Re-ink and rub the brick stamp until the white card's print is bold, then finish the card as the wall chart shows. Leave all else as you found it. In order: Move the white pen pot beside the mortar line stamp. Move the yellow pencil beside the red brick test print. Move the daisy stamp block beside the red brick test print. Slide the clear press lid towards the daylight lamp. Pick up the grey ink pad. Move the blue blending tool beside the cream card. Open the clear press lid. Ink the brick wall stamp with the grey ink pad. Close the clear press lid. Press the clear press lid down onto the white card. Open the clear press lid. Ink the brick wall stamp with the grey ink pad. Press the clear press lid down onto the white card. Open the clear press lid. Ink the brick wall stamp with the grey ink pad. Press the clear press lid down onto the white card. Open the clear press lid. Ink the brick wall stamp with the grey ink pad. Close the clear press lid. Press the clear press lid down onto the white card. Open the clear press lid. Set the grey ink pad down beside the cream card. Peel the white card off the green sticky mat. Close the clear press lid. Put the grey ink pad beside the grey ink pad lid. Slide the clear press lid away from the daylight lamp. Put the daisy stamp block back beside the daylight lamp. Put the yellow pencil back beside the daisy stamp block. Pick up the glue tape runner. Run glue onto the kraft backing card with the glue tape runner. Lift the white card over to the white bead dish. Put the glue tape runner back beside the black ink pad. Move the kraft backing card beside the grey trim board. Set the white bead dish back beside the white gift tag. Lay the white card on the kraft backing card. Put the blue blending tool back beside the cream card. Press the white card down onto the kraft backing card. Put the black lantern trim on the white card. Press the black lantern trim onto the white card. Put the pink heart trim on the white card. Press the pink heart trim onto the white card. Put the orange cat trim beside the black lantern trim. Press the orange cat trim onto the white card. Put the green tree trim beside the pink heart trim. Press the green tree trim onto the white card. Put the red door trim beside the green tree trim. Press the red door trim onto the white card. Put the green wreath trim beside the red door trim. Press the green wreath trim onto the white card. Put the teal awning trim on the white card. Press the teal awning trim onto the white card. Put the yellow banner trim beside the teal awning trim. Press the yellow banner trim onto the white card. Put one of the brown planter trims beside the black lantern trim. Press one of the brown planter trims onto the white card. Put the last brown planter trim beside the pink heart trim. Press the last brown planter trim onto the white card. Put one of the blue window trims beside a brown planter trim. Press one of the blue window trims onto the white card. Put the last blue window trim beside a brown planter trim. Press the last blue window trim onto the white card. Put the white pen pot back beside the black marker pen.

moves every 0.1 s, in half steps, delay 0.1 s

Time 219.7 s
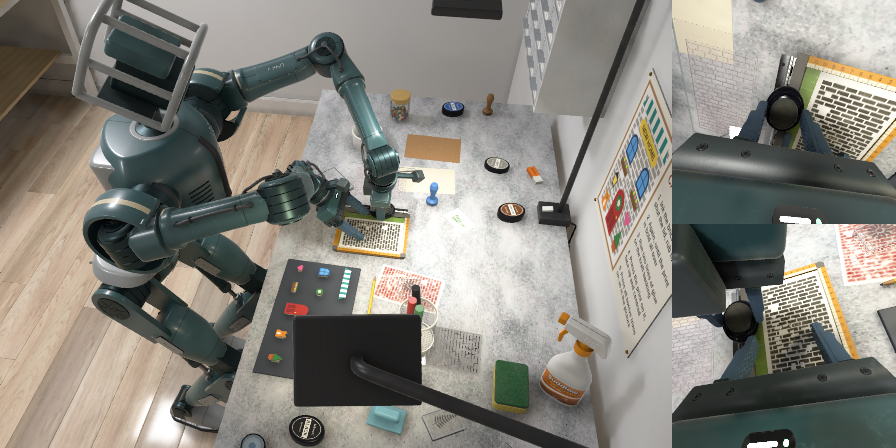C547 R514768499572569490483504402074e474689441 L525766512504596527485527405046e493683558

hold
hold
L503502499
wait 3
L503502499
L503504499
hold
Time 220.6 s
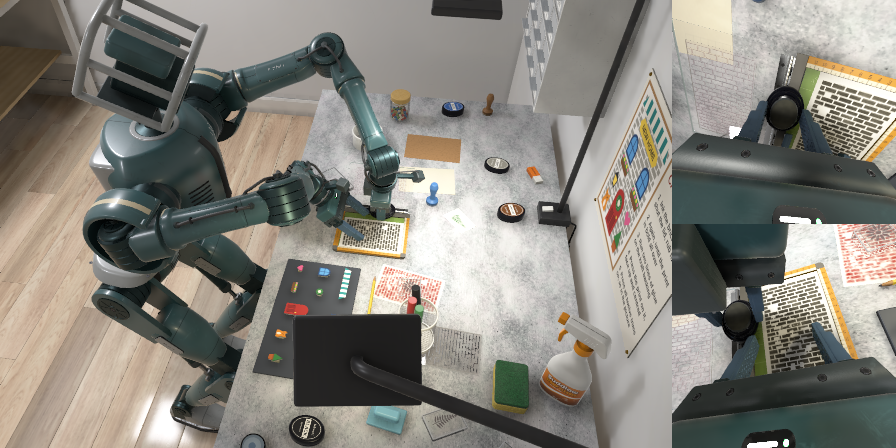C547 R514768499572568490483503402075e474689442 L526767511504596527485527405046e494683558

hold
hold
L502504501
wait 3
L502506501
hold
hold
L503506499
L502506496
L501506494
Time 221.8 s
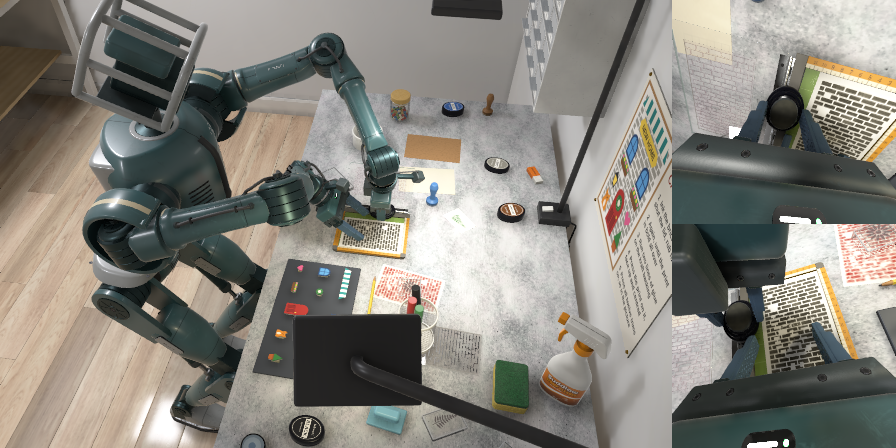C547 R514768499572568490483503402075e474689442 L526767511504596527485527405046e494683558

L500506491
L499506488
L500506487
hold
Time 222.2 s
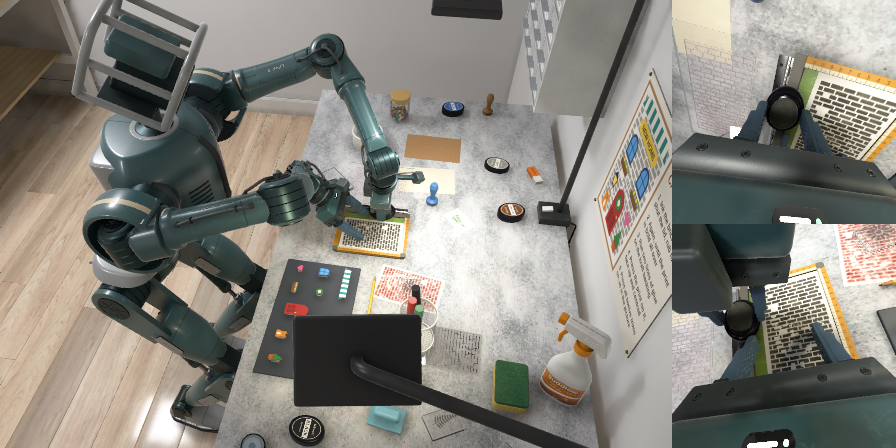C547 R514768499572568490483503402075e474689442 L526767511504596528485528405046e494683556

L500506491
hold
hold
L499504493495500502500
L501504494492500502500
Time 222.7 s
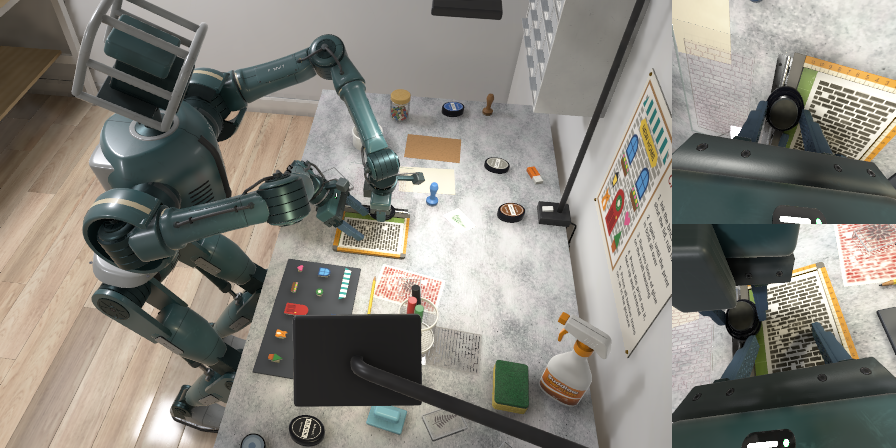C547 R514768499572568490483503402074e474689442 L526767511504596528485528405046e494683557

L501504494490500502500
L501504494490500502500
L501502494490500502500
L501502494490502502500
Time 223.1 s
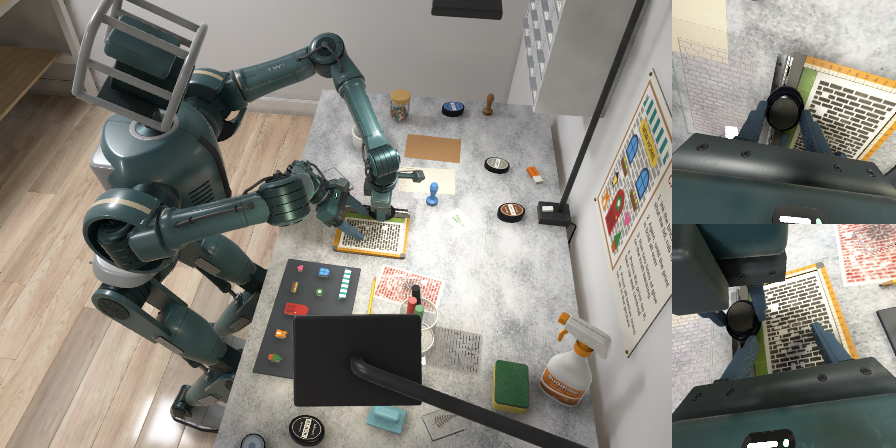C547 R514768499572568490483503402075e474689442 L526767511503597523485523404046e493684560

L501500494490502502500
L501500494490500502500
L501500494490500502500
L501500494490500502500
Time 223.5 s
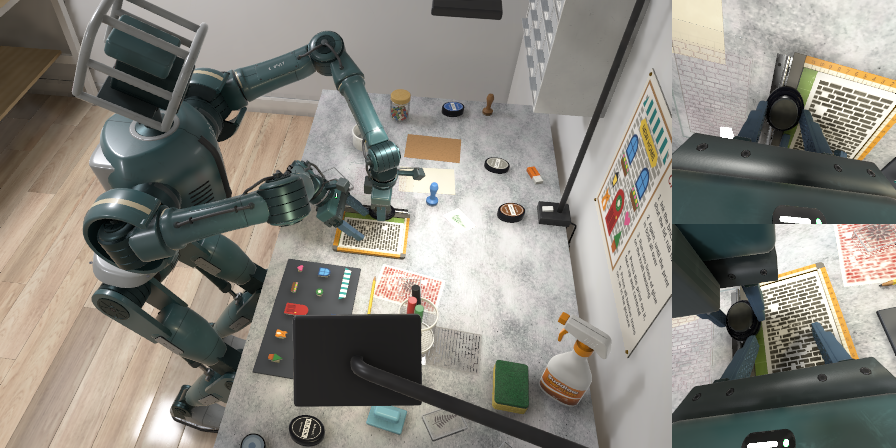C547 R514768499572568490483503402075e474689442 L526767511503598517485518403046e493684563

L501498494490500502500
L501498494492500502500
L501498494492500502500
L501498494492500502500
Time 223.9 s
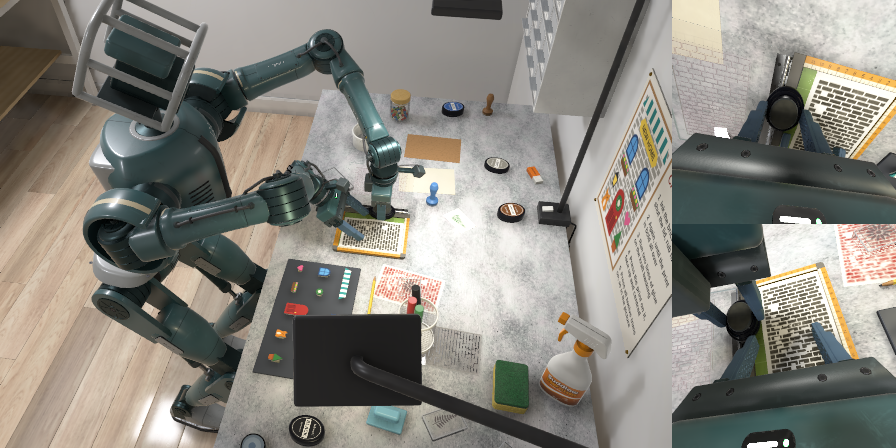C547 R514768499572568490483503402075e474689442 L526767511502599513485513402046e492685565

L501498494493502501500
L501496494493502501500
hold
L499496493
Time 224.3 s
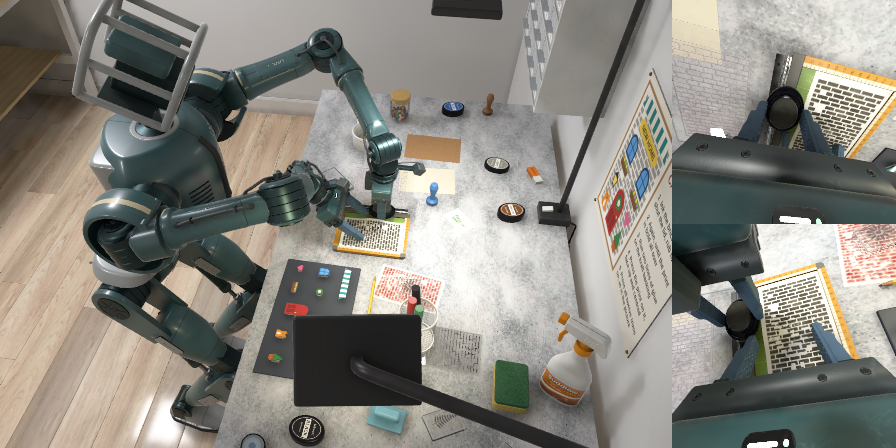C547 R514768499572568490483503402074e474689442 L526766511501600509485509402046e492685567

L500496491
L500494491
hold
hold
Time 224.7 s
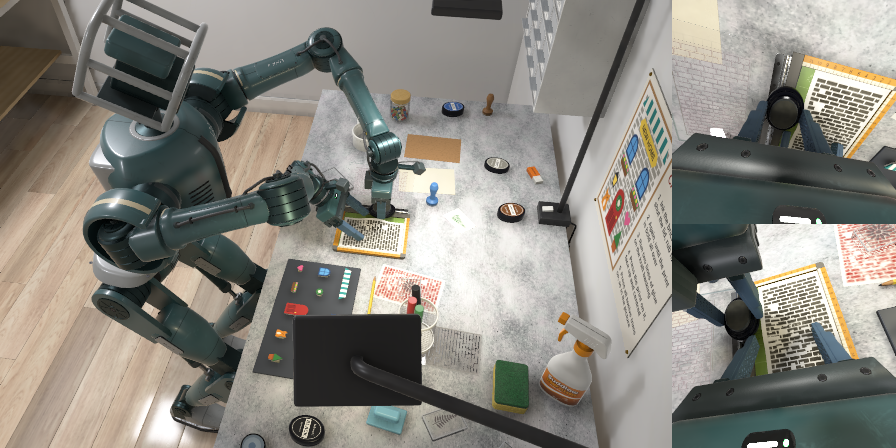C547 R514768499572568490483503402074e474689441 L525766511501600510484510402046e492685567

hold
R499524502508500506496 L501498494
R497524501508500506492 L501496494495500502500
R498524499e505520487
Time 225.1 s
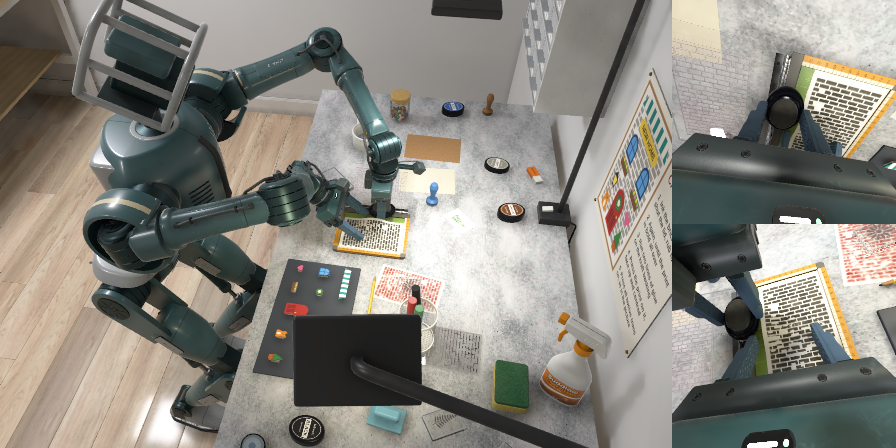C547 R514768499572569490483504402066e474689441 L525765510501600509484509402046e492685568

R497526496506500506495e507526479 L501498494
R497526494 L501498494
R497526494
R496526495 L502500496
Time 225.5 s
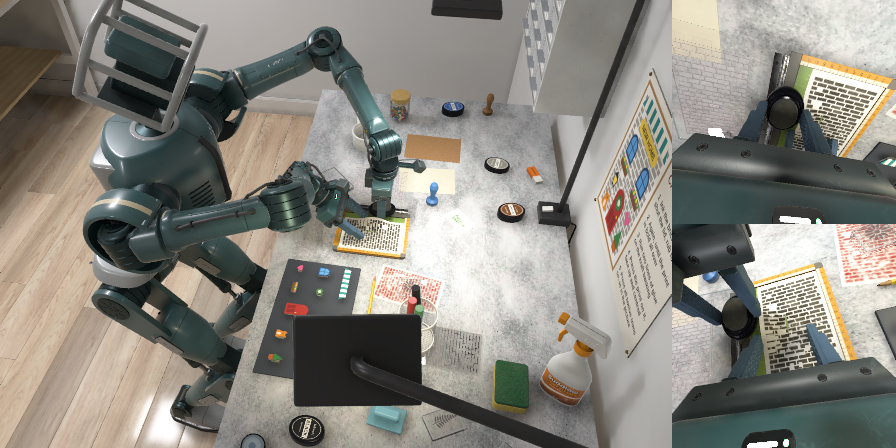C547 R514768498572568490483504402061e474690439 L525764510501600508484508402046e491685568

R496526495 L502500496
R496526495 L503498499
hold
hold
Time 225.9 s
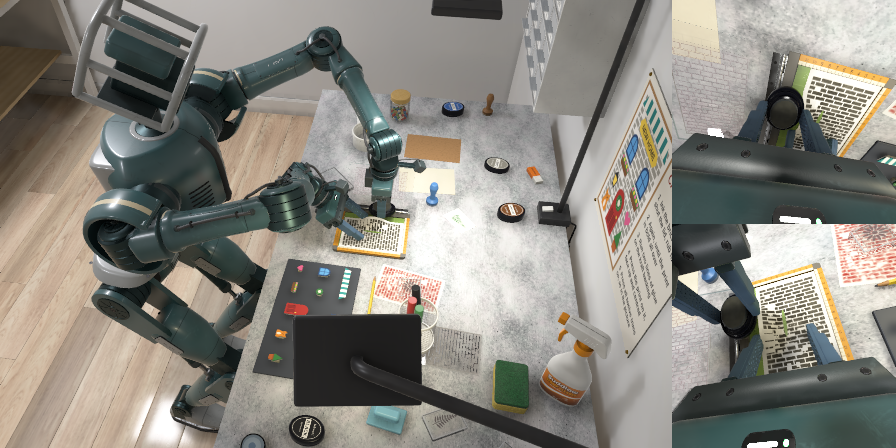C547 R513768498572568490483504402061e474690439 L525764510501600507484507402046e491685568

L503502504
L513498514
R499524497 L525490522
R499518497503500506500 L531480528
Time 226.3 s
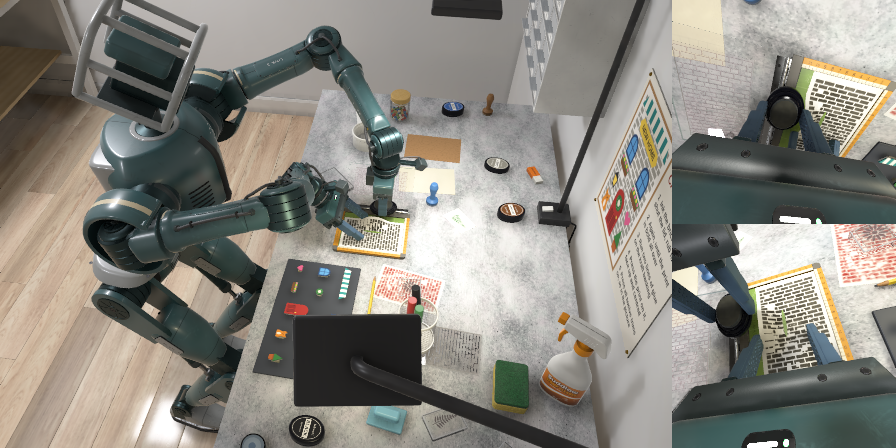C547 R513768498572569490483504402061e474690439 L528763512501600507484507402046e491685569

R501510498501500507500 L532468529
R504504500499500506500 L537456533
R509498500497500505489 L539448534
R513496500 L532454529
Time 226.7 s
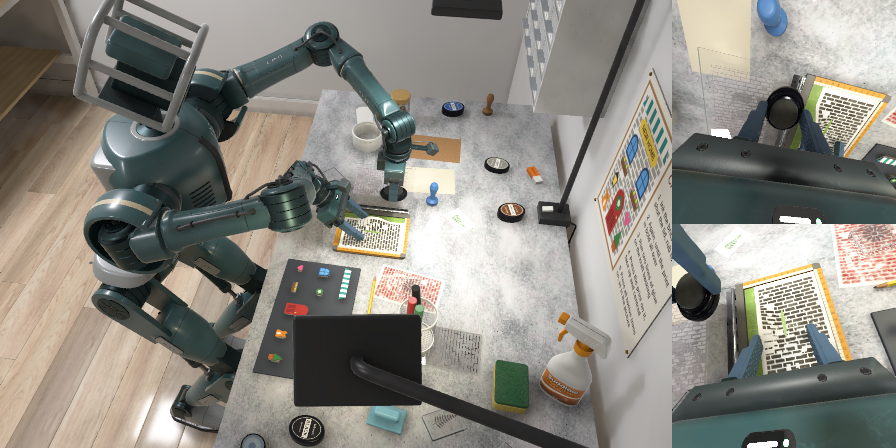C547 R514768498570571488483500401057e474690439 L535754519501600507484507401046e489683572

R521496500500500500479 L525468522
R524498497 L512484511
R525500495500500500480
R525502495 L500500500
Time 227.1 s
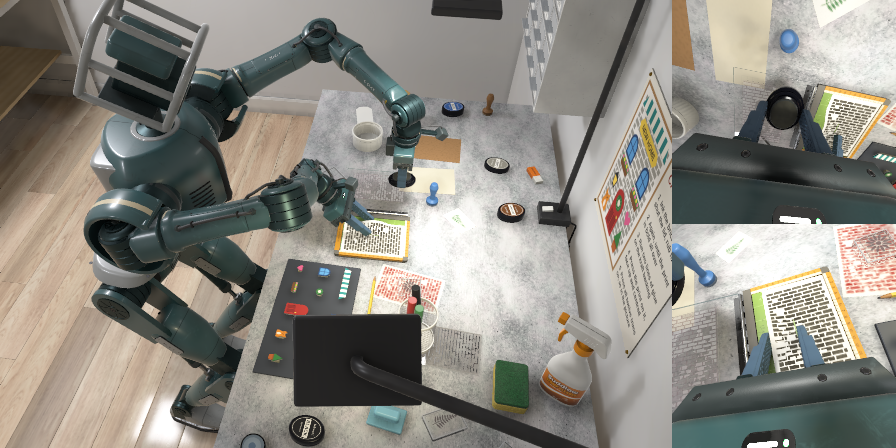C547 R519767497570571488483500401027e474690439 L538750522501600507484507402046e489682573

R522502496500500500487
R518502496
R510504498
hold
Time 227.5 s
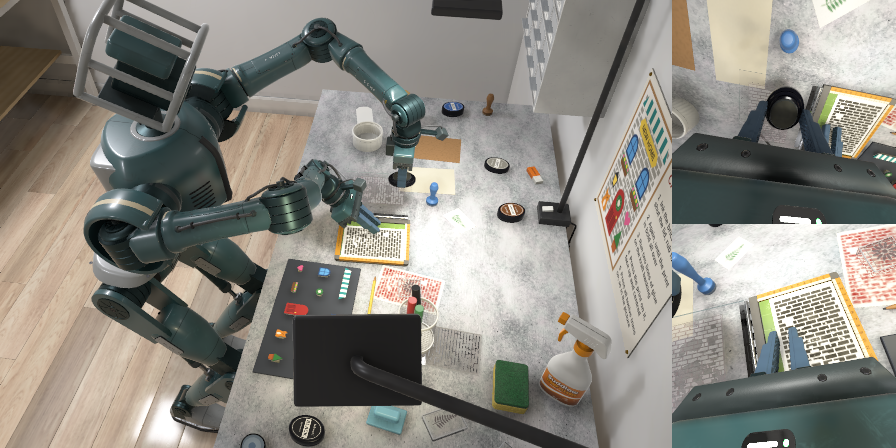C547 R522768497570571488483500401014e475691438 L538750522501600507484507402046e489682573

hold
R500502500
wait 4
L498500499
hold
hold
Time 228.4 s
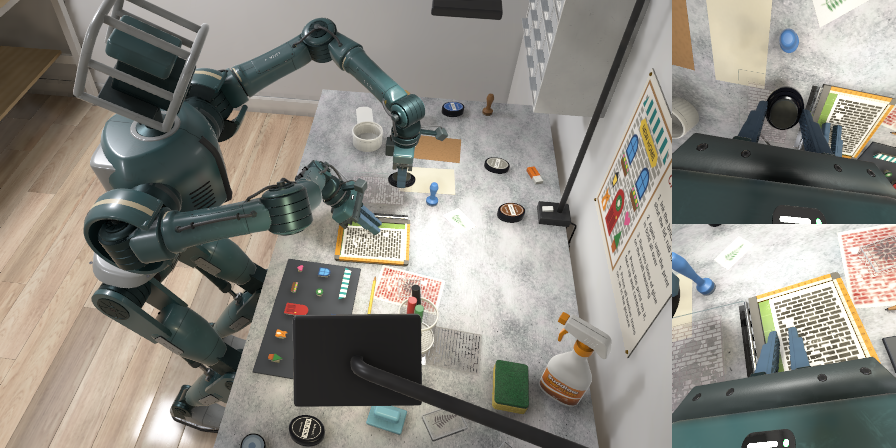C547 R523768497570571488483500401014e475691438 L538750522501600507484507402046e489681573

hold
R500500500500500500486
hold
hold
hold
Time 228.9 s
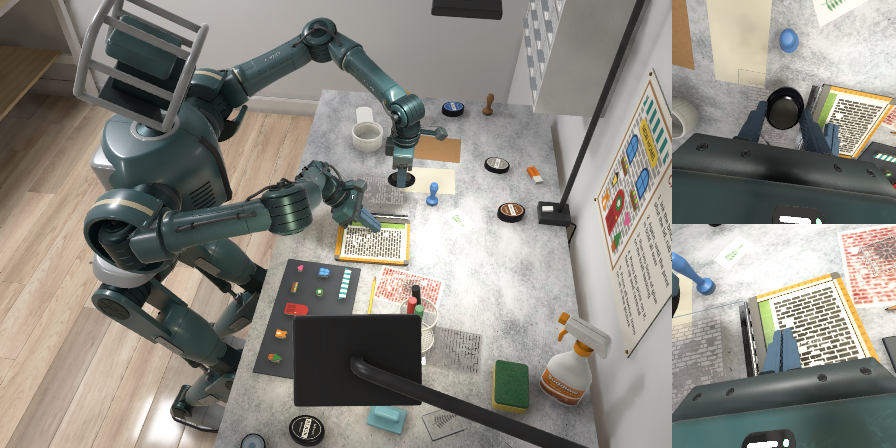C547 R523768497570571488483500401000e475691438 L538750522501600507484507402046e489681573

hold
hold
R496486498500500500540 L488512493507498499500
R491472495502498501540 L474526489515496497500
R476472490505494498540 L465534481522494496500e508488464
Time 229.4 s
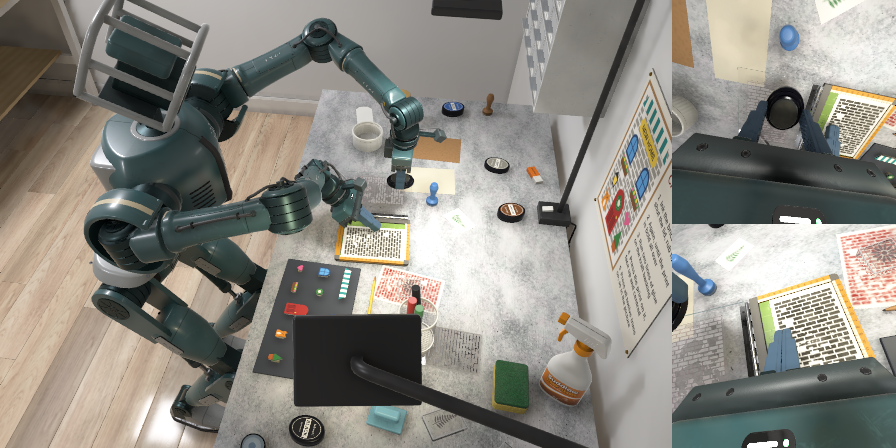C547 R522765496570571489484500401008e474689437 L535752521501599512486512402046e489681571

R460484486508492498540 L461536479522494496500
R460492486507492499540 L466530482520494497500
R470496489504492500540 L476524490514496499500
R483498493504496500540 L488514493
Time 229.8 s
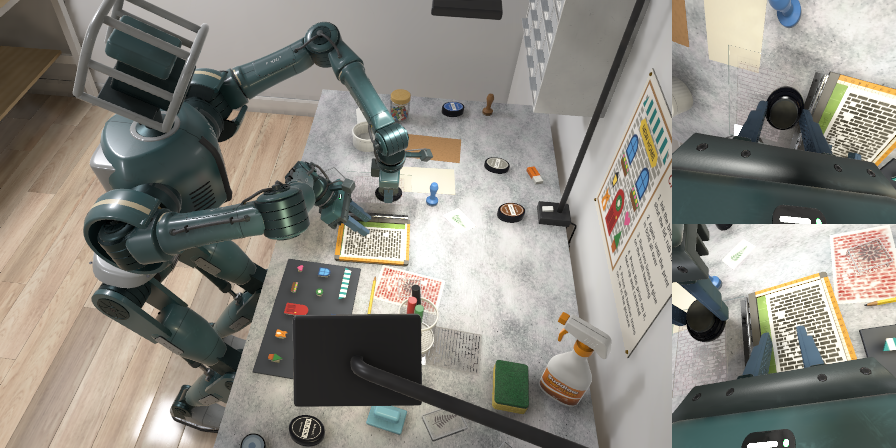C547 R514762493571571496490505401044e474686430 L529759517503596526490527404046e491680563

hold
R500500500500500500500 L500500500500500500500
hold
hold
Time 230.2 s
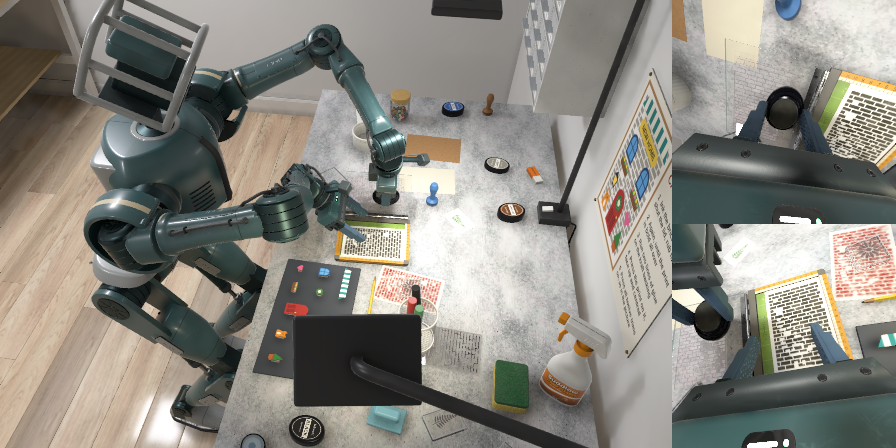C547 R514762493571570498490506401075e473685429 L528759517503596527490527404046e491680563

hold
R501512498 L494506481
R502522496500502500500 L490514463
R502524496e502508508 L487520457500498500500
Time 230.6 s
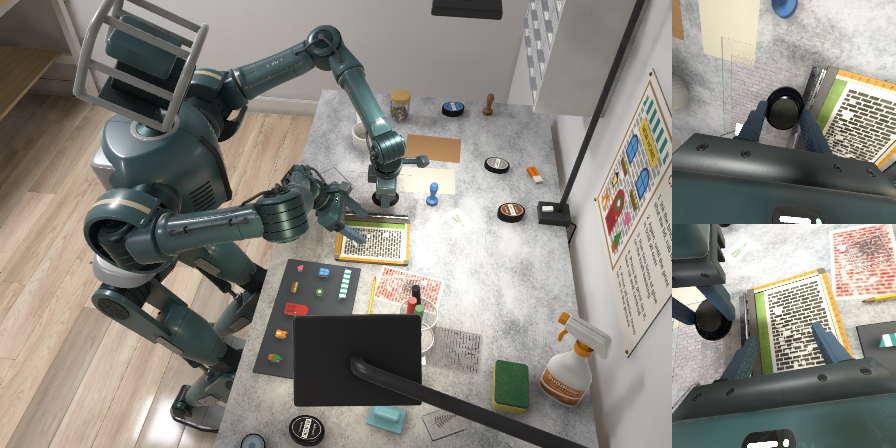C547 R514765493571570497490506401075e474687429 L527761513503596527490528404046e492681560

R504518497 L489520460500498500500
R503510499 L492520468
R500504500499500502500 L496518478
L498512487
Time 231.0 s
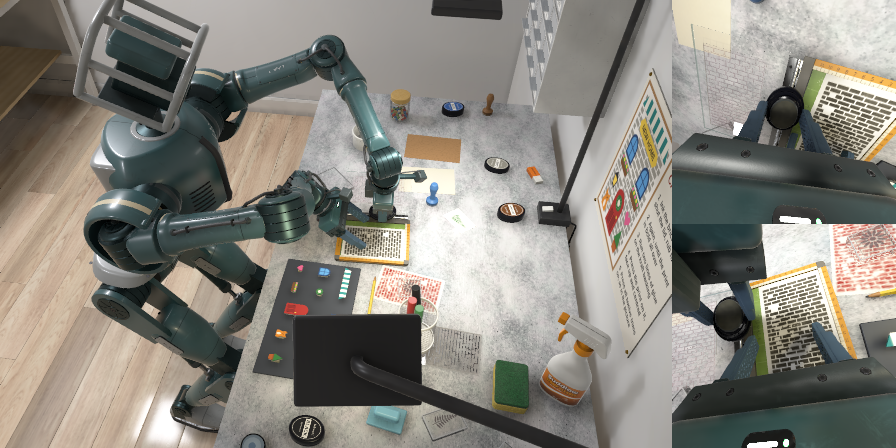C547 R514767492571571497489506401075e474688430 L526765506502596528491528404046e494683554

hold
L500500500
hold
hold
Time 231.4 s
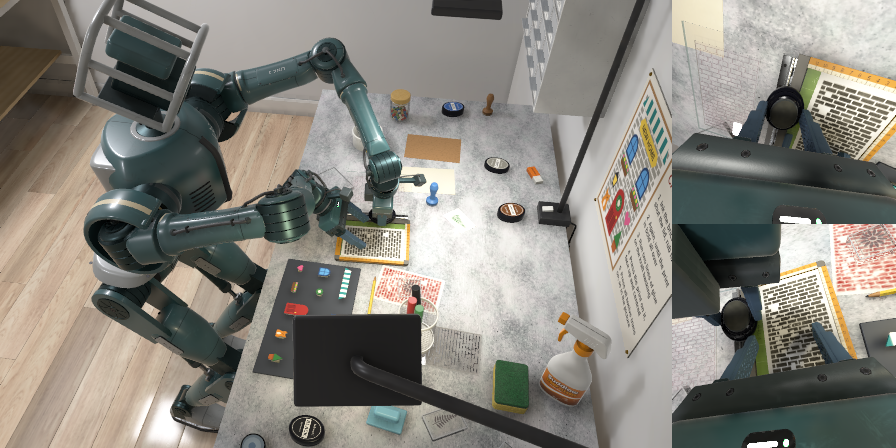C547 R514767492570571497489506401075e474688430 L525765506503596527491528404046e494684553

hold
L500500500
L500502500
hold
L500504500
hold
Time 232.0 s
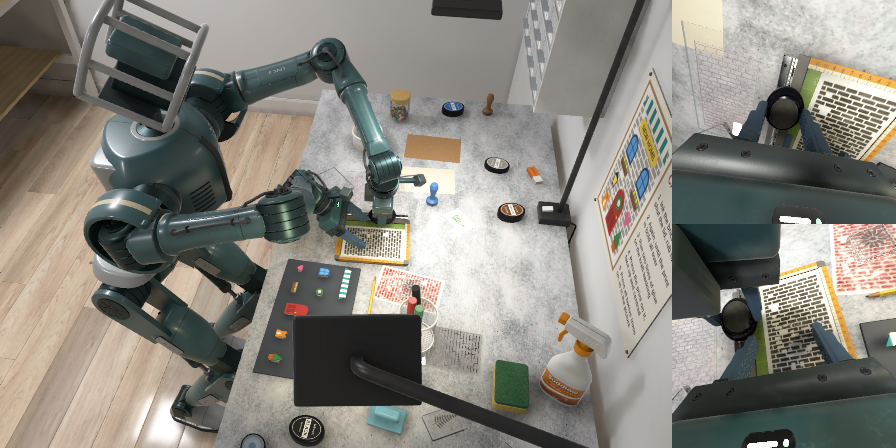C547 R514767492570571497489506401075e474688430 L525766506503596527491528404046e494684553

L500504500
hold
L500502500
L500502500
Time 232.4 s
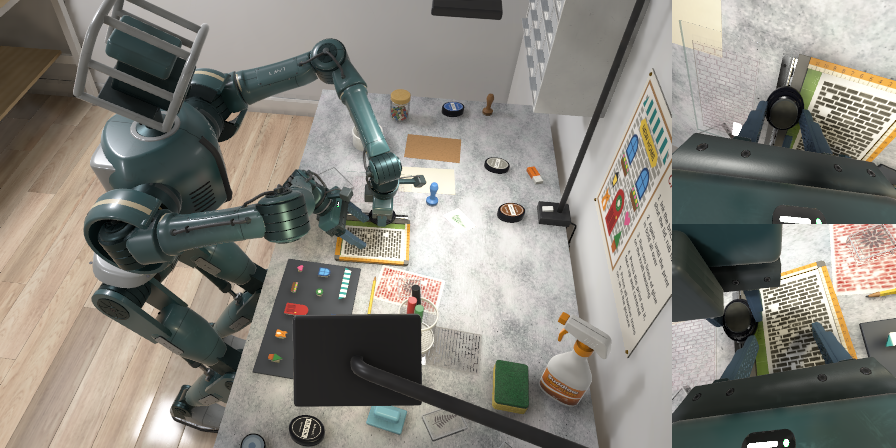C547 R514767492570571497489506401075e474688430 L525766506503596527491528404046e494684553

L500504500
L500504500
L500504500
L500504500
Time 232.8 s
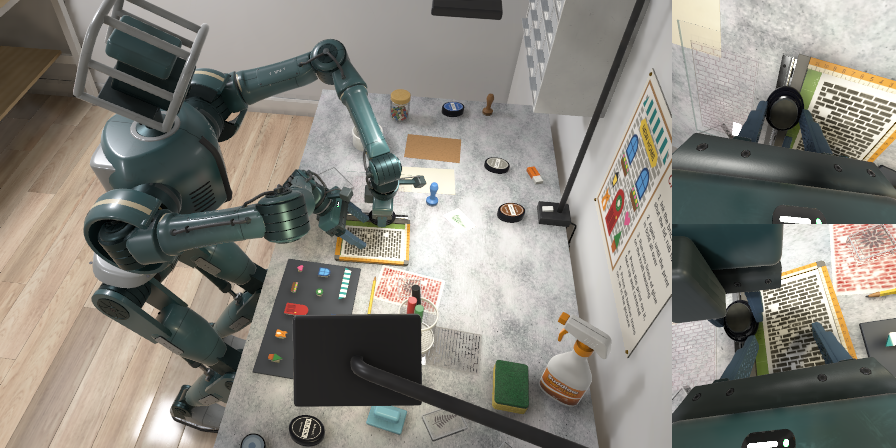C547 R514767492570571497489506401075e474688430 L525767506503596527491528404046e494684553

L500500500
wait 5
R500506500
R500512500 L500502500500502500500
R500516500501500498500
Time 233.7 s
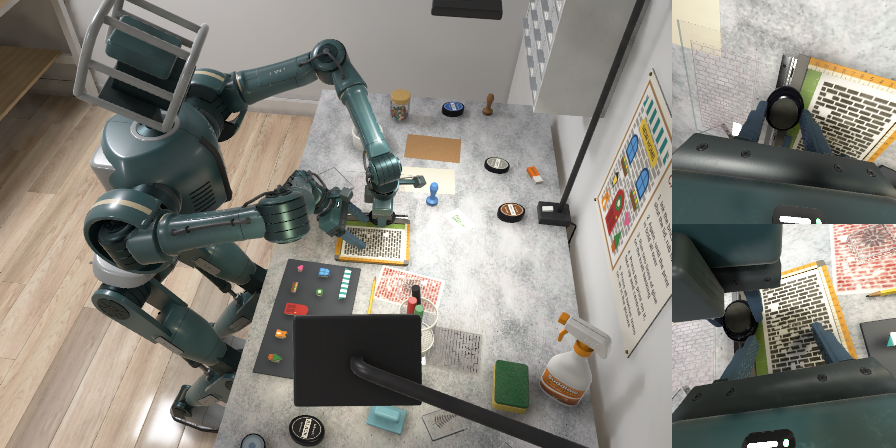C547 R514768492571570496489506401075e474688431 L525767506503596527490528404046e494684553

R500522500
R500526500
R498528499
R496528498
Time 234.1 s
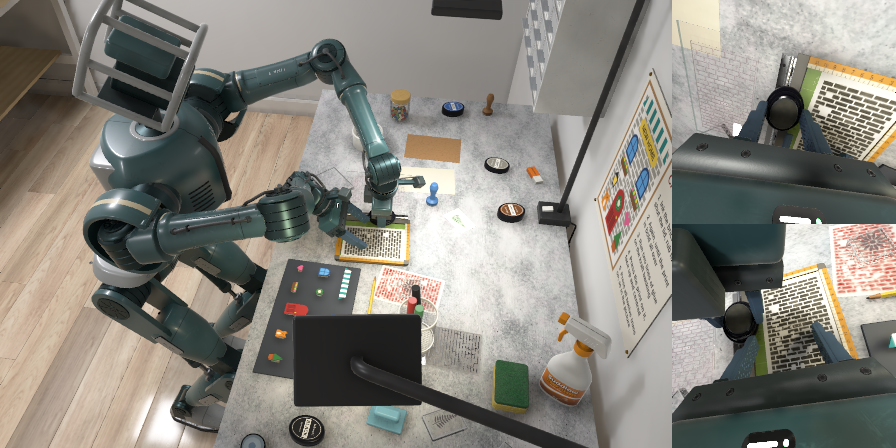C547 R515768492573568495490504401075e474689432 L525767506503596527490528404046e495684553

R496528500
hold
hold
hold
hold
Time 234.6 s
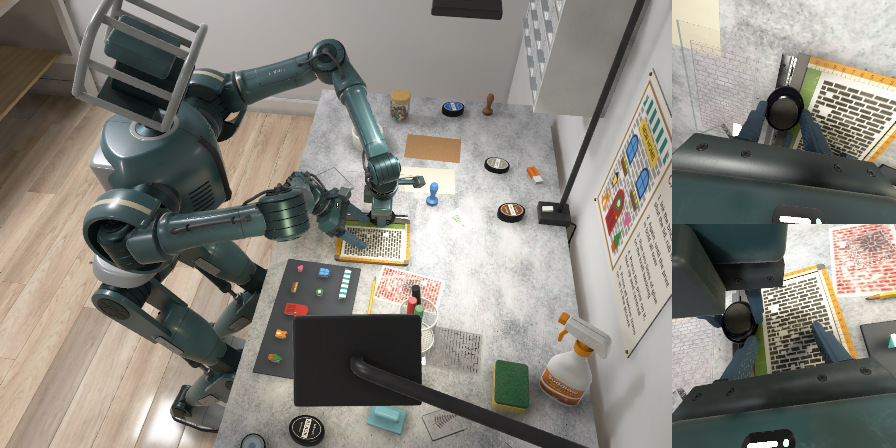C547 R515768492573568494490503401075e474689432 L525767506503596527490528404046e494685553

hold
L504504500
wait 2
L504504497
L503504495
L502504492
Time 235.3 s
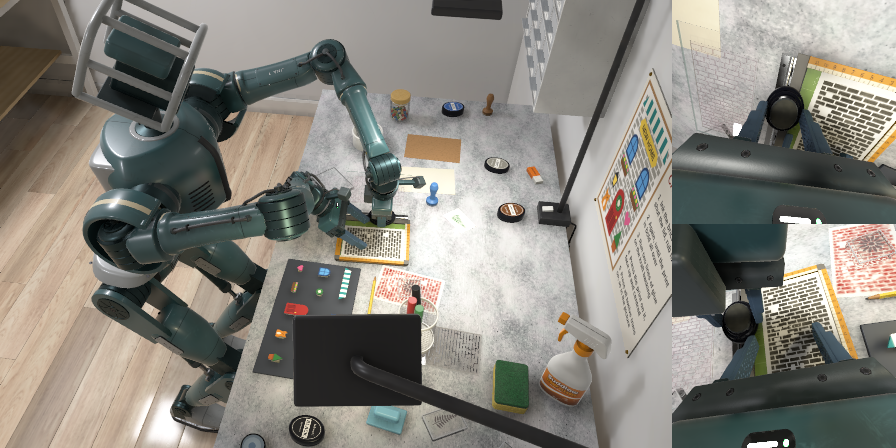C547 R515768492573568495490503401075e474689432 L525767506503596528490528404046e495685553

L503504490
L501504489
L501504489
hold
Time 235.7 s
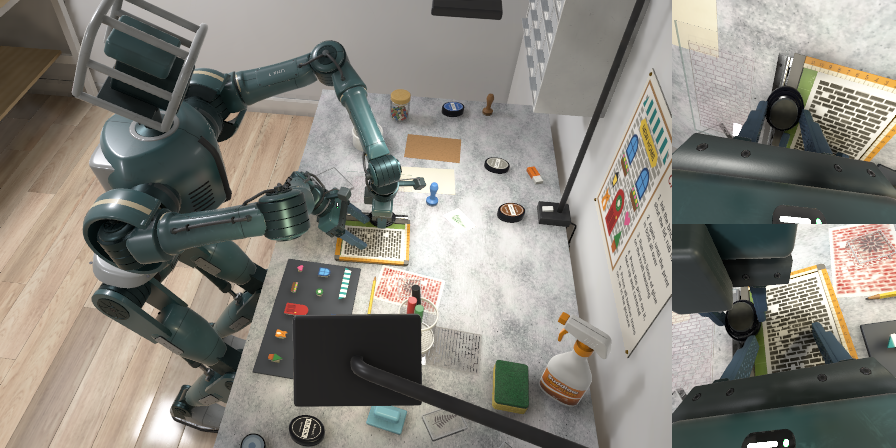C547 R515768492573568495490503401075e474689432 L525767504503596528490528405046e495685551

hold
L501504494496500500500
L501504494493500501500
L501504494490500502500
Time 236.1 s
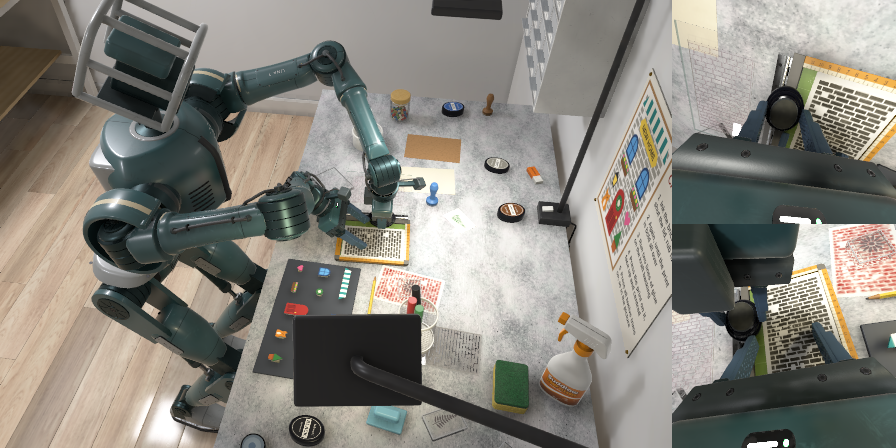C547 R515768492573568495490503401075e474689432 L525767505503596527491527404046e495685552

L501504494490500502500
L501502494490500502500
L501502494490502502500
L501500494490502502500
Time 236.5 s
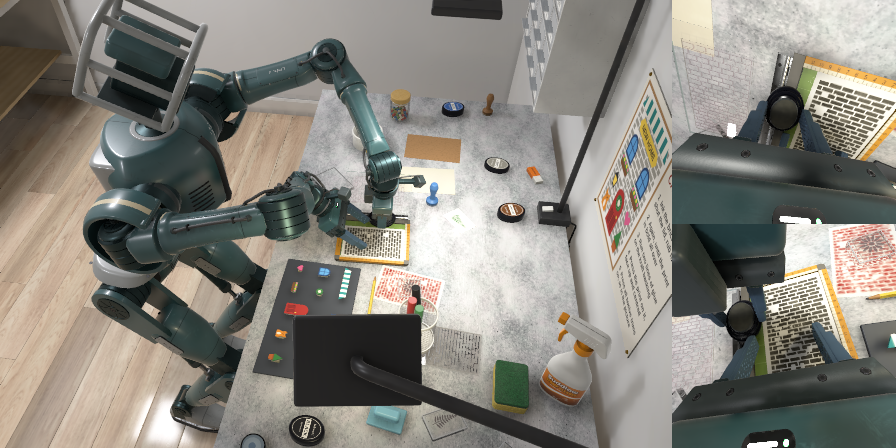C547 R515768492573568495490503401075e474689432 L525767505502598522490522403046e494685555

L502500492490500502500
L502500492490500502500
L502500492490500502500
L502498492490500502500
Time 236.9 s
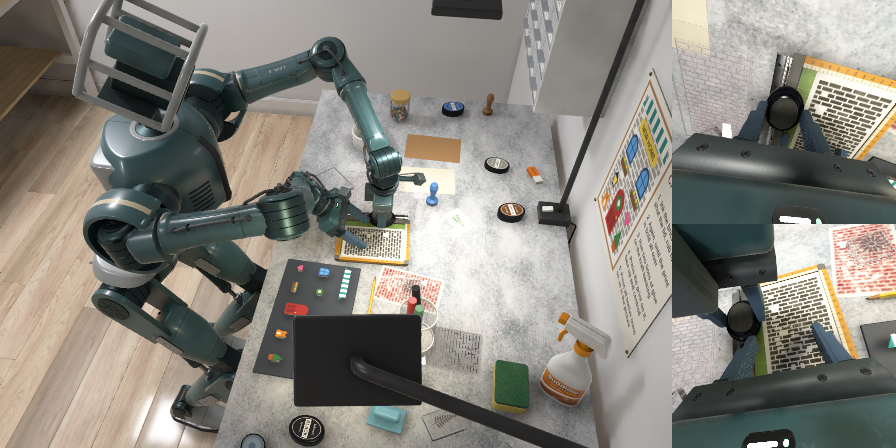C547 R515768492573568495490503401075e474689432 L525767505501599517490517402046e494686558

L502498492491500500500
L502498492491502500500
L502498492491502500500
L502496492491500500500
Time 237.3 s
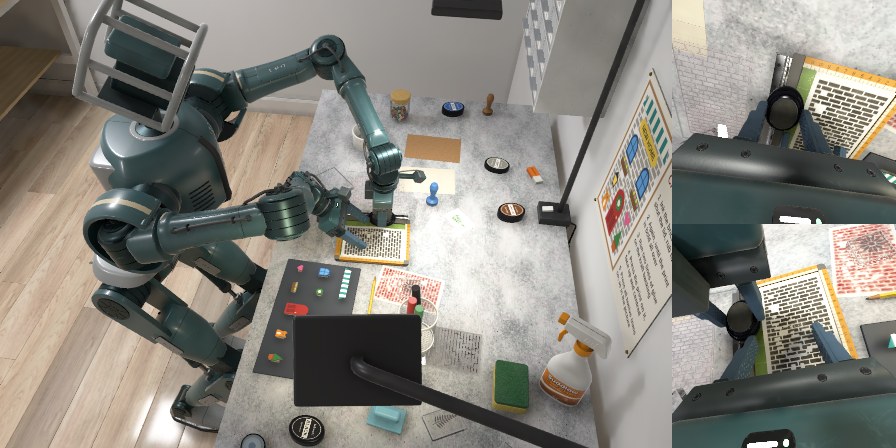C547 R515768492573568495490503401075e474689432 L525767505502599512490512401046e494686561

L502496492493500501500
L502496492
L502496492
L502494492
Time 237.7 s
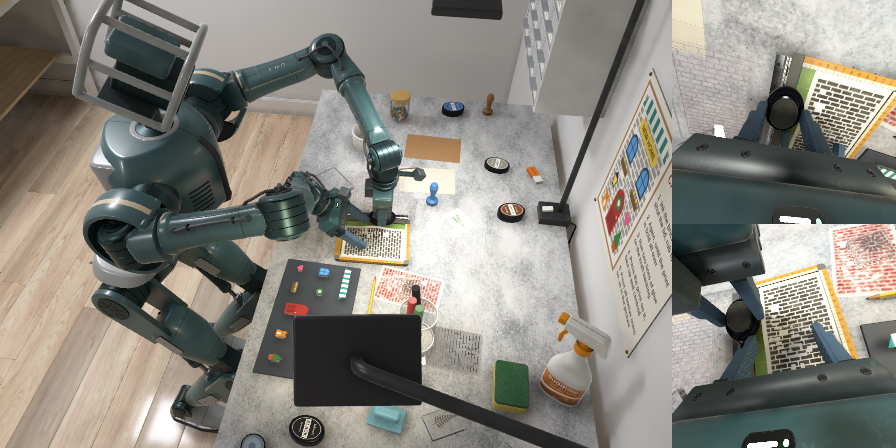C547 R515768492573568495490503401075e474689432 L525766505501599510490510401046e493686562

L502494492
hold
hold
hold
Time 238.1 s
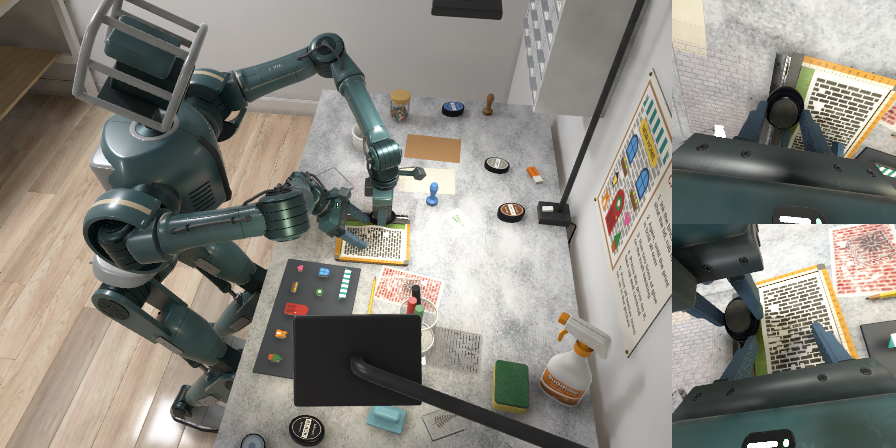C547 R515768492573568495490504401075e474689432 L525765505501599510490510401046e493686562

R496528500507500508495 L502498492495500502500
R496528498507500508491 L502498492493500501500
L502496492
R496528495506500506495
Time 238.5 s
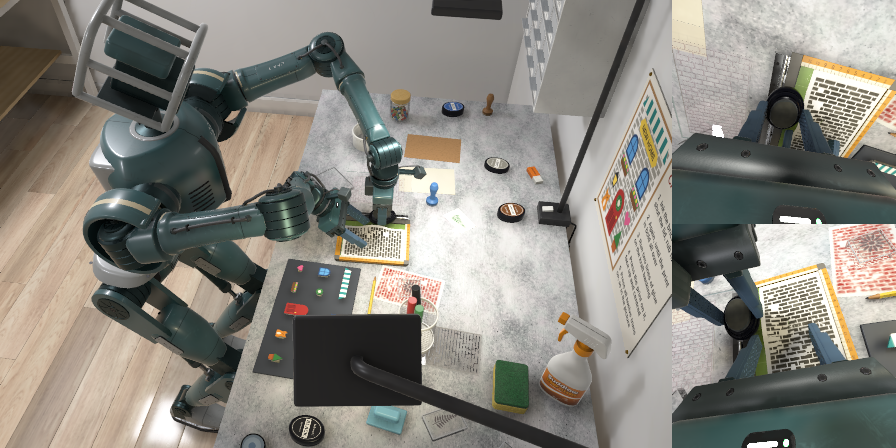C547 R515768492573568495490504401066e474689432 L525765504501600508490508401046e493686563

R497528494 L501498494
R497528494507500508500
R497528494 L501500494
R495528493 L501500494
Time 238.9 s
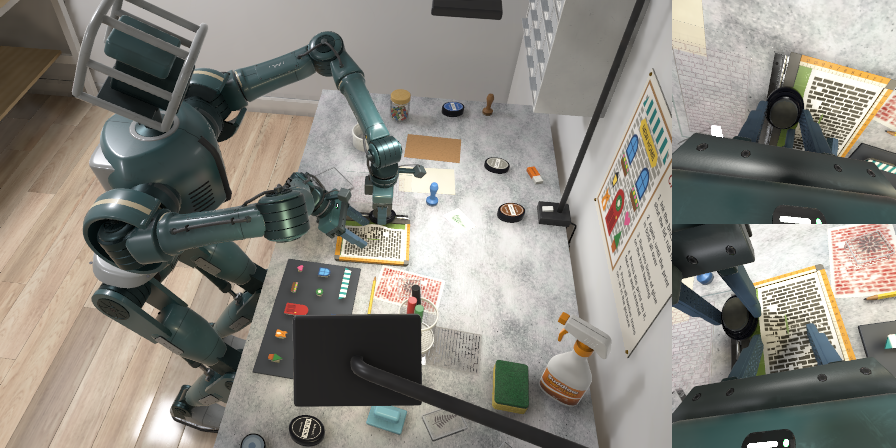C547 R514768492573568495490504401061e474688431 L525764504501600508490508401046e493685563

hold
R497528494 L502502496
hold
hold
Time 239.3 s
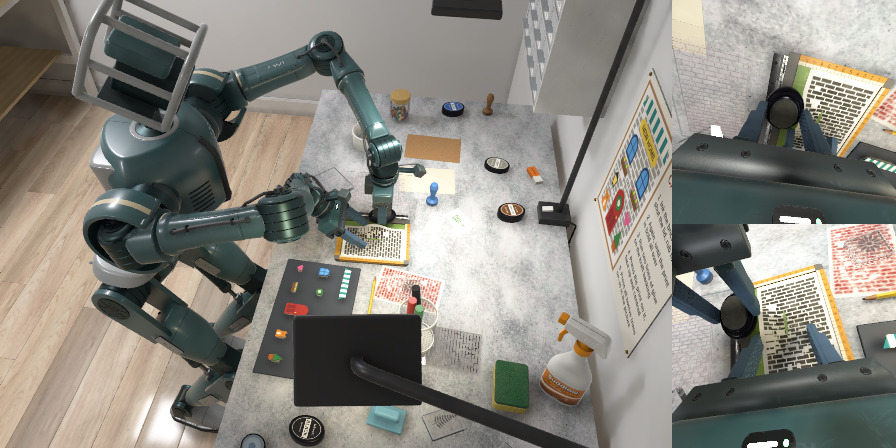C547 R514768491573568495490504401061e474688431 L525764503501600507490507401046e493685563

hold
R496528498
hold
hold
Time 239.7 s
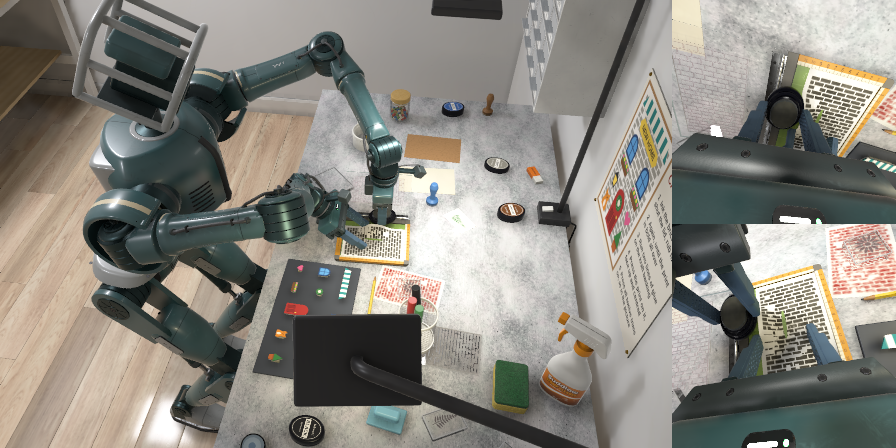C547 R514768491573568495490504401061e474688431 L525764503501600507490507401046e493685563

L514500512
R496528498506500506496 L528500524
L537504524504500500500
R496528498505500507492 L538508518509500500500
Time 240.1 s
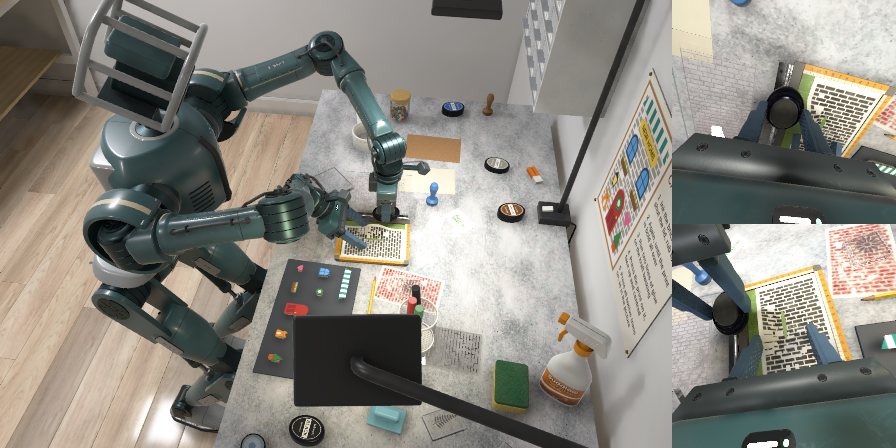C547 R514768491573568495490504401061e474688431 L530764507501600508490508401046e493686564

L535512512510500498500
R497528496507500508489 L528516508507500499500
R496528495 L517520502504500500500
R495528493 L507522499
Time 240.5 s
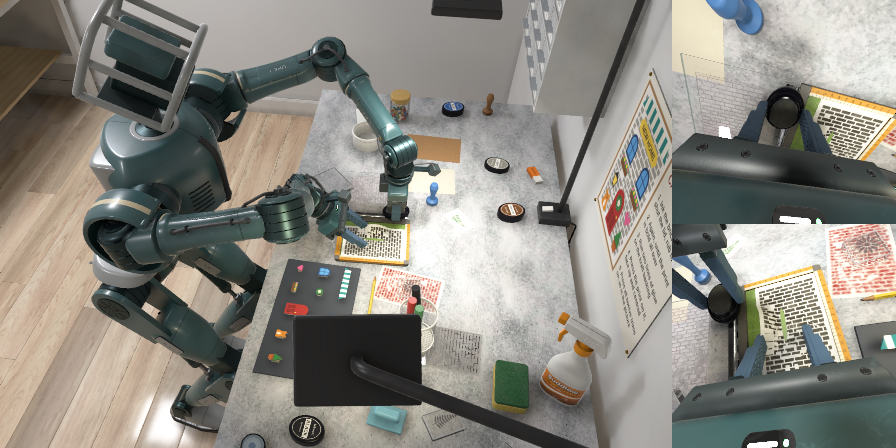C547 R514768490573568495490504401050e474688430 L535766509501599514490514401046e494688560

hold
R498530495 L504512502
hold
R497530496
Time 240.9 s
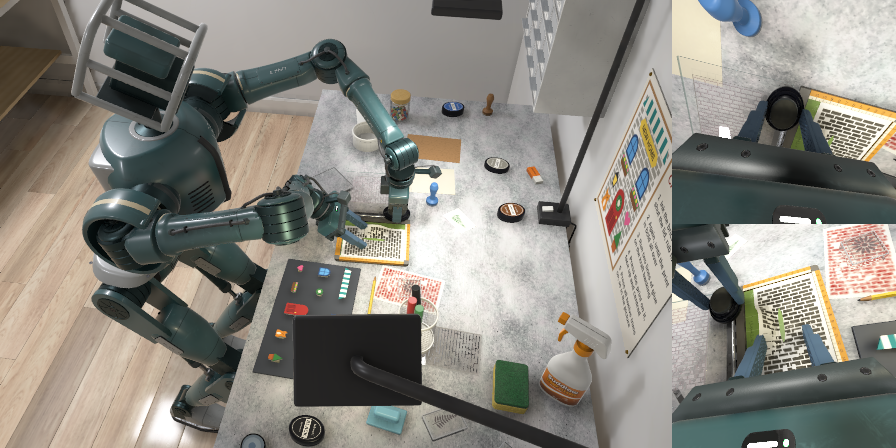C547 R514768489573568495490504401050e474688429 L535767509502599513490514401046e495689560

hold
hold
R498518499502502508500
R498510499501502507500
R504502500497500505500
